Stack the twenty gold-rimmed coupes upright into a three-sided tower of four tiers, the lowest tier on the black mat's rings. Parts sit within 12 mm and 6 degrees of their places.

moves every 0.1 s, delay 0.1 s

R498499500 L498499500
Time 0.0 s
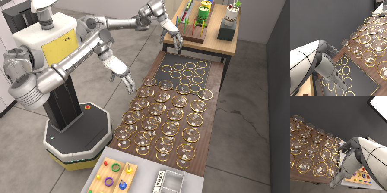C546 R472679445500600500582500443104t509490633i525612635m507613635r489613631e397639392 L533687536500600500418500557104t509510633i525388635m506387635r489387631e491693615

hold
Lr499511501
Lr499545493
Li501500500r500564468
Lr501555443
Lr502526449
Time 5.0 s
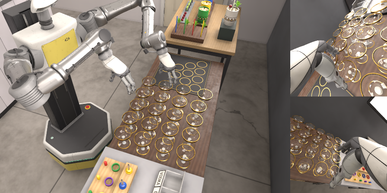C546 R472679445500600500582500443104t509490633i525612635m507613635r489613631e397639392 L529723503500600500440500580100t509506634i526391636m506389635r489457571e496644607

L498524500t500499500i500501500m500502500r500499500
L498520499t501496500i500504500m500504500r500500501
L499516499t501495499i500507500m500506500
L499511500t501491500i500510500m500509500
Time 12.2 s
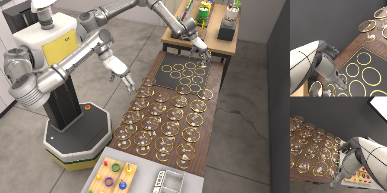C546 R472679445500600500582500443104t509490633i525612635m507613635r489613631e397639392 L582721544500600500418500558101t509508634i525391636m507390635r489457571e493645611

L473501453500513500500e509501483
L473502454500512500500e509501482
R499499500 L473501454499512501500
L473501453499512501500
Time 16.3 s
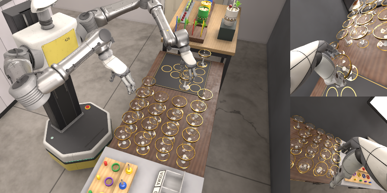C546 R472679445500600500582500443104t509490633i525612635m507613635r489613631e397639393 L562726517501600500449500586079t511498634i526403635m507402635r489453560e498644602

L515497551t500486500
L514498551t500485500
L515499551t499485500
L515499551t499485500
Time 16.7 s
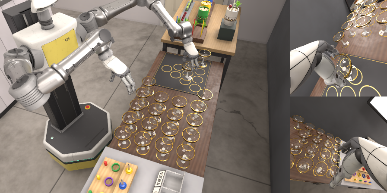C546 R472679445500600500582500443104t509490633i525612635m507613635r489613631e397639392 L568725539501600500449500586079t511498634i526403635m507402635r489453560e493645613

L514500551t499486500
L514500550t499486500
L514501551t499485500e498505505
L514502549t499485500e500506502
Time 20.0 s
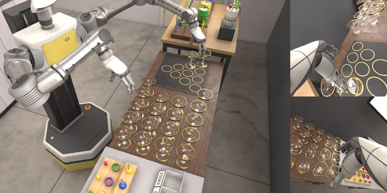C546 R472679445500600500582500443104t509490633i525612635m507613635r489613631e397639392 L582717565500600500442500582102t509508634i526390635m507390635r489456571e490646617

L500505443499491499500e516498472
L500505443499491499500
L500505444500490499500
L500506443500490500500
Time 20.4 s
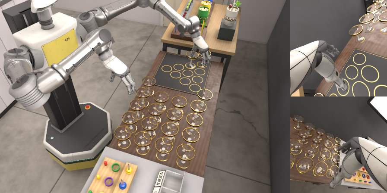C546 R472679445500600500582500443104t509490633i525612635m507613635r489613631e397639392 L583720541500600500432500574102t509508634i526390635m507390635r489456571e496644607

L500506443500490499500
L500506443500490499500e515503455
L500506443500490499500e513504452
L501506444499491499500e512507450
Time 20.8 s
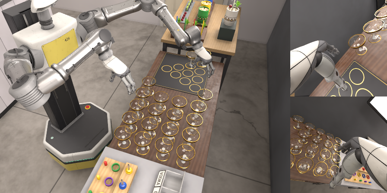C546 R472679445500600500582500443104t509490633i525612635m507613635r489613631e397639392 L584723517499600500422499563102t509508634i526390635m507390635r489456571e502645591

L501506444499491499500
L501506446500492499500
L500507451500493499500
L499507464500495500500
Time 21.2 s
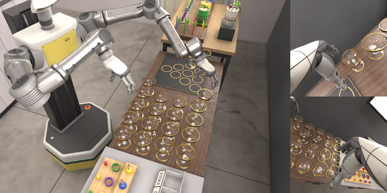C546 R472679445500600500582500443104t509490633i525612635m507613635r489613631e397639393 L585725494500600500415500552102t509508634i526390635m507390635r489456571e506647571

L499506479500497500500
L499502491
hold
hold
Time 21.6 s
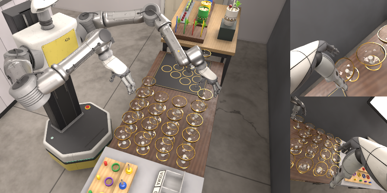C546 R472679445500600500582500443104t509490633i525612635m507613635r489613631e397639393 L586728483499600500412499548102t509508634i526390635m507390635r489456571e507651560

L499499501
L499500501
L499505501500500499500
L499511501t500499500i500503500m500502500
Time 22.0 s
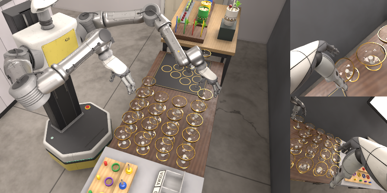C546 R472679445500600500582500443104t509490633i525612635m507613635r489613631e397639393 L586728483500600500412500548102t509508634i526390635m507390635r489456571e507651560

L498514501t501495500i500506500m500505500e501509493
L498514501t501492500i500509500m500509500
L498510500t502490500i500510500m500511500
L498506500t502490500i500510500m500511500
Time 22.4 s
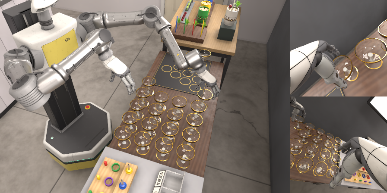C546 R472679445500600500582500443104t509490633i525612635m507613635r489613631e397639393 L586735483500600500412500548088t510501634i526398635m507397635r489456571e507654560

L498502500t501496500i500505500m500505500
L498500500i499501500m500501500
Lt500492501i499502501m500502500r500500499
Lt500487501i499505501m500505500r500500497
L498499501t500485501i500507501m500506500
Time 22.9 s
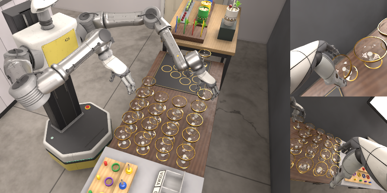C546 R472679445500600500582500443104t509490633i525612635m507613635r489613631e397639393 L586736483500600500412500548080t511498634i526402636m507401635r489456571e507655559

L499493502t500486500i500507500m500507500r500500497
L499487506t500487500r500500497
L501480519500498500500t500487500r500500497
L503476534500495500500t500487500r500500497
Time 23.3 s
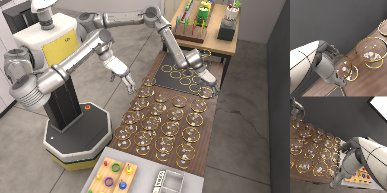C546 R472680445500600500582500443104t509490633i525612635m507613635r489613631e397639393 L586733485500600500412500548079t511497634i526403636m507402635r489456566e507654561

L504480546500493500500t500487500r500499497e497485530
L505486551500492500500t500487500r500499497e497488530
L506492553500491500500t500486500r500499497e496493531
L506496554500490500500t500486500e496497530
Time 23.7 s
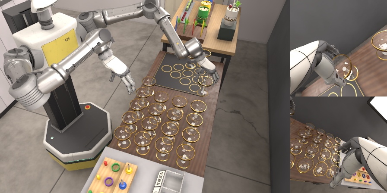C546 R472679446500600500582500443104t509490633i525612635m507613635r489613631e397639393 L589726504500600500408500538079t511497634i526403636m507402635r489455563e506647574

L506497554500489500500t500487500r500499498e495498528
L506498554500489500500t500487500e494498526
L506499554501490500500t500487500r500499499
L506500553501490500500t500486500
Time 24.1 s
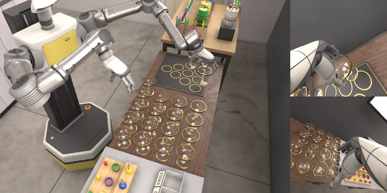C546 R472679445500600500582500443104t509490633i525612635m507613635r489613631e397639392 L592725527501600500403501524079t511497634i526403636m507402635r489454560e503645588

L506501553500490500500t500486500r500499500
L506501552500491500500t500486500
L505502551500492500500t500487500
L505504546501493500500t500487500e496503512
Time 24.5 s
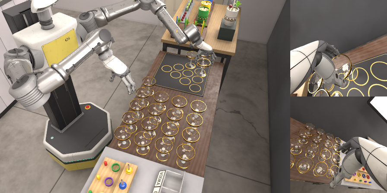C546 R472679445500600500582500443104t509490633i525612635m507613635r489613631e397639392 L595727550500600500401500510079t511497634i526403636m507402635r489453560e499646600

L503506533501495500500t500487500e498503506
L501506518501497500500t500486500e500504501
L500503508t500486500e502504498
Lt500486500e502503497
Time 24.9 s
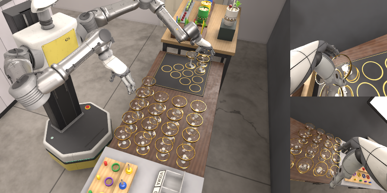C546 R472679445500600500582500443104t509490633i525612635m507613635r489613631e397639392 L596730562500600501400500504079t511497634i526403636m507402635r489453560e497646605

Lt500487500
Lt500487500
Lt500486500
Lt500486501
L498498499t500486501
Lt500486500
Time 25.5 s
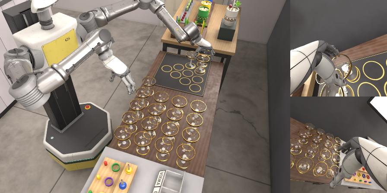C546 R472679445500600500582500443104t509490633i525612635m507613635r489613631e397639392 L596730563500600501400500504079t511497634i526403636m507402635r489453560e497647605

Lt500486500
Lt500487500
Lt500487500
Lt500487500
L498500500t500486500
L499504500t500486500
L499507499501499500500t500486500
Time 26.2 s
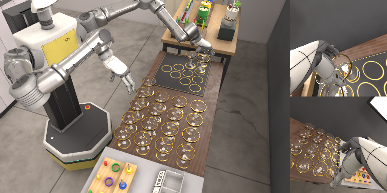C546 R472679445500600500582500443104t509490633i525612635m507613635r489613631e397639392 L596730562500600501400500504079t511497634i526403636m507402635r489453560e497647605

L499508500t500486500
L498507500t500493501i499503500m500503500
L498504500t500501500i500501500m500501500
Li500499500m500499500
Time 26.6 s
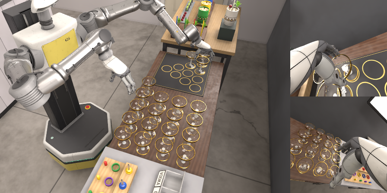C546 R472679445500600500582500443104t509490633i525612635m507613635r489613631e397639392 L596734563500600502400500503079t511497634i526402635m507402635r489453560e498649604

hold
Lt500499500i500498500m500498500
Lt500501500
L499499500t499505500i500495500m500495500
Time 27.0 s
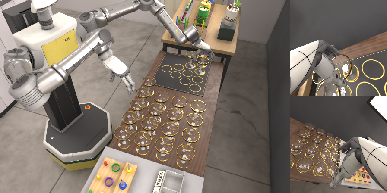C546 R472679445500600500582500443104t509490633i525612635m507613635r489613631e397639392 L596734562500600502400500503082t510499633i526401635m507400635r489453560e498649604

L499498500t499507500i500493500m500494500r500502505
L499493500t499504500
L499485500499501500500t500499500i499499500m500499500r500501506
L497472498t500501500i499498500m500497500r500501506e497489501
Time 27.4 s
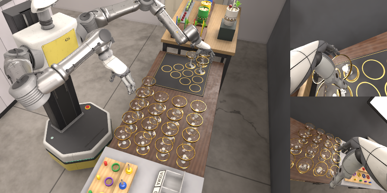C546 R472679445500600500582500443104t509490633i525612635m507613635r489613631e397639392 L596734563500600502400500503095t509505633i526394635m507394635r489455564e498649604

L494462495499501500500t499503500i500496500m500496500r500501505e495483502
L485462486500503499500i500496500r500501504e494484505
L476470475500507500500e493486506
L469482467500510500500e495490504
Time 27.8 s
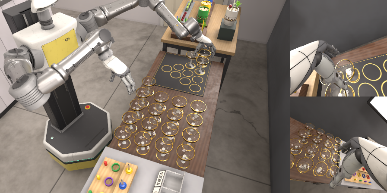C546 R472679445500600500582500443104t509490633i525612635m507613635r489613631e397639392 L594721560501600500400501506101t509507634i526390635m507391636r489456570e495642607

L465493462500512500500e497494502
L462500461500513501500e499497500
L461503460500514501500e501499498
L461504460500515501500e502500496
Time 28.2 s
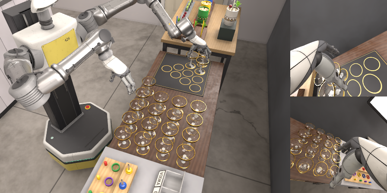C546 R472679445500600500582500443104t509490633i525612635m507613635r489613631e397639392 L581717545501600501402501522101t509508634i526390635m507390635r489456571e493639610

L462504460500515500500e503500494
L462504459499515500500e505500491
L462504459499516501500
L462504460500516501500
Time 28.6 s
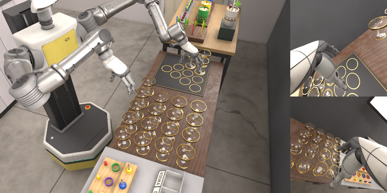C546 R472679445500600500582500443104t509490633i525612635m507613635r489613631e397639392 L565719528501600501409501542101t509508634i526390635m507390635r489456571e493639608

L462504460500516501500
L462504460499516501500
L462503460499515500500e508500481
L462504461500514500500e509499477
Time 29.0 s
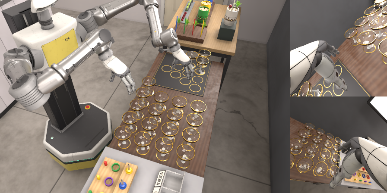C546 R472679445500600500582500443104t509490633i525612635m507613635r489613631e397639392 L550721511501600500422500562101t509508634i526390635m507390635r489456571e496639604

L463504461500514500500e510501474
L463503460499514501500e510502474
L463504460499513501500e510503472
L464506462500512500500
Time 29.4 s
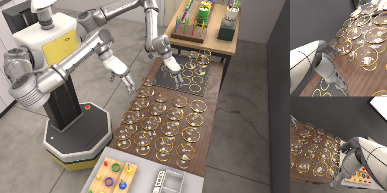C546 R472679445500600500582500443104t509490633i525612635m507613635r489613631e397639393 L535723494501600500436500577101t509508634i526390635m507390635r489456571e499639595

L467507466500510500500
L477509477500507500500
L487510488
L495507496
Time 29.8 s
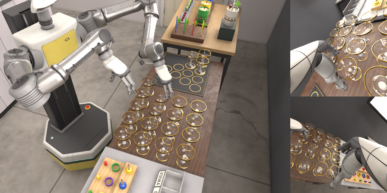C546 R472679445500600500582500443104t509490633i525612635m507613635r489613631e397639393 L522726480501600501448500585101t509508634i526390635m507390635r489456571e503641584

hold
hold
hold
hold
hold
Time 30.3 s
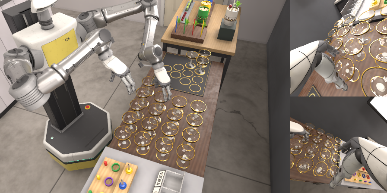C546 R472679445500600500582500443104t509490633i525612635m507613635r489613631e397639393 L521728479501600500448500585101t509508634i526390635m507390635r489456571e504643583

L499500501
hold
hold
L499499500
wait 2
L499504500
L499510500500501501500t500498500i500501500m500501500
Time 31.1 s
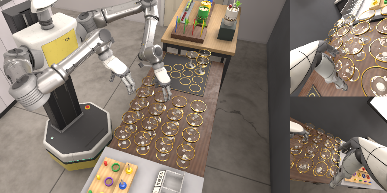C546 R472679445500600500582500443104t509490633i525612635m507613635r489613631e397639393 L521728479501600500448500585101t509508634i526390635m507390635r489456571e504643583

L499514500t501495500i500505500m500504500
L499514500t501492500i500508500m500508500
L499511500t502490500i500510500m500510500
L499506499t502490500i500510500m500511500
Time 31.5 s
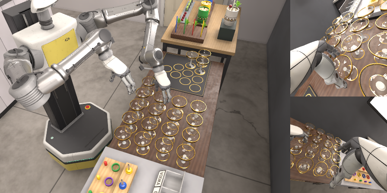C546 R472679445500600500582500443104t509490633i525612635m507613635r489613631e397639393 L521734479500600500449499586088t510501634i526397636m507396635r489456571e505647583

L498503500t500498500i500501500m500501500
L498501500t500494501i500501500m500501500r500500499
Lt500488501i500503501m500502500r500500497
Lt500487501i499505501m500505500
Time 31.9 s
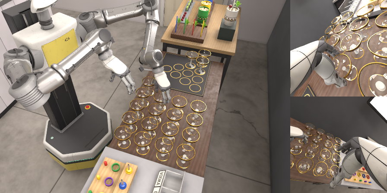C546 R472679445500600500582500443104t509490633i525612635m507613635r489613631e397639393 L521736479500600500449500586081t511497634i526400636m507400635r489456571e505649582

L499498500t500487500i499507500m500507499r500500497
L499493500t500488500r500500497
L499485500499499499500t500488500m500507500r500500497e498490499
L500475504t500487500r500500497
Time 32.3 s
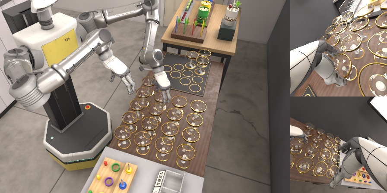C546 R472679445500600500582500443104t509490633i525612635m507613635r489613631e397639393 L521734479500600500449500586079t511496634i525401635m507401635r489456566e505648583

L502468512t500487500r500499497
L508472527t500487500r500499497
L512481540t500487500r500499497
L517491548t500487500
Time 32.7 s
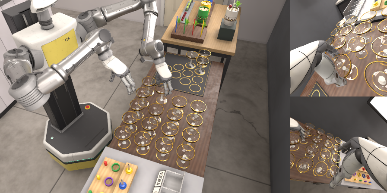C546 R472679445500600500582500443104t509490633i525612635m507613635r489613631e397639393 L524723487501600499448501585079t511496634i526401635m507400635r489455563e501640589

L519498550t500487500r500499498e484493535
L522502550t500487500
L524502549t499487500r500499499
L525503548t499487500
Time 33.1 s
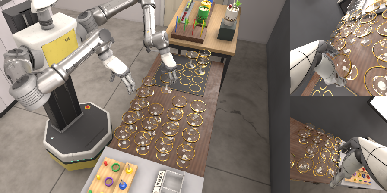C546 R472679445500600500582500443104t509490633i525612635m507613635r489613631e397640393 L533723508500600499448501585079t511496634i526401635m507400635r489454560e494638606

L526503547t499487500
L529503545t499487500e490495513
L530503544t499487500i500506501
L532502543t499487500
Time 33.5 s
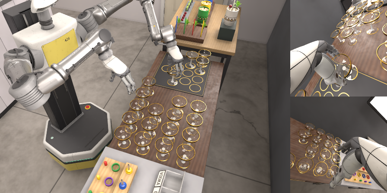C546 R472679445500600500582500443104t509490633i525612635m507613635r489613631e397640392 L545725528500600499448501585079t511496634i526401635m507400635r489454560e488637616

L533503543t499488500
L535503541t499488500
L536503539t499488500
L536502535t499487500
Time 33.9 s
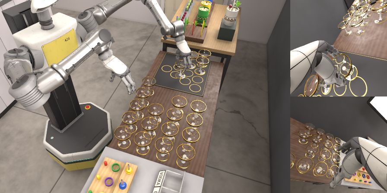C546 R472679445500600500582500443104t509490633i525612635m507613635r489613631e397640392 L559727546500600499448501585079t511496634i526401636m507400636r489454560e486638619

L534503532t499487500e512511489
L525503523t499487500
L515503514t499488500
L506502506t499488500
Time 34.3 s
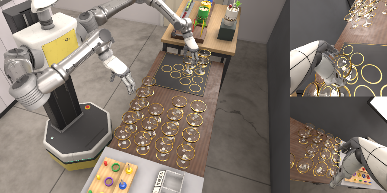C546 R472679445500600500582500443104t509490633i525612635m507613635r489613631e397639392 L572729558500600499448501585079t511496634i526401636m507400636r489454560e489642617

L501499502t499488500
Lt499487500
Lt499487500
Lt499488500
Lt499488500
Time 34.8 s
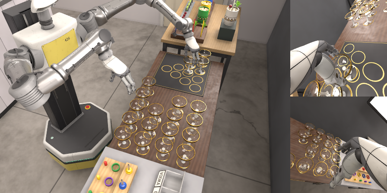C546 R472679445500600500582500443104t509490633i525612635m507613635r489613631e397639392 L573730559500600499448501585079t511496634i526401636m507400636r489454560e490643616

Lt499488500
Lt499487500
Lt499487500
Lt499488500
Lt499488500
Lt499488500
L498500500t499487500
L498504500501500500500t499487500
L498507500t499488500
L499508500t499488500
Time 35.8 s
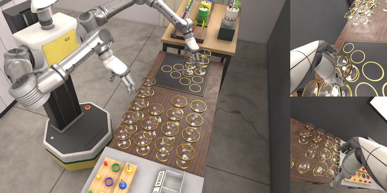C546 R472679445500600500582500443104t509490633i525612635m507613635r489613631e397639392 L573731559500600500448500585079t511496634i526401636m507400636r489454560e490644616

L499507500t499493500i499504500m500504500
L498504500t500499500i500501500m500501500
L498501500t500501500i500499500m500499500
hold
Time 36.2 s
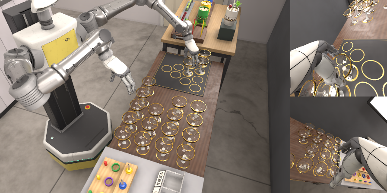C546 R472679445500600500582500443104t509490633i525612635m507613635r489613631e397639392 L573734559500600500448500585081t511497634i526401636m507400636r489454560e491645615

Li500498500m500498500
Lt500501500
Lt499504500i500495500m500495500
Lt499506500r500502505
R495498496 L498496499r500503507
R487496489 L498490499r500503507
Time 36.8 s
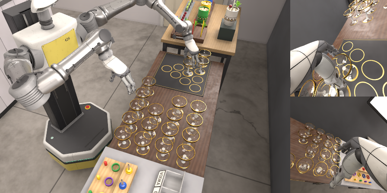C546 R472679445500600500582500443104t509490633i525612635m507613635r489613631e397639392 L573734559500600500448500585092t510503634i526395636m507395636r489455563e491645615

R480494482 L496482495t500502500i499497500m500497500r500501506
R475493477 L490473486500497500500t499504500i499496500m500496500r500500504
R472492473 L483471476500493500500e494481500
R469491470 L475477467500490500500r500500502
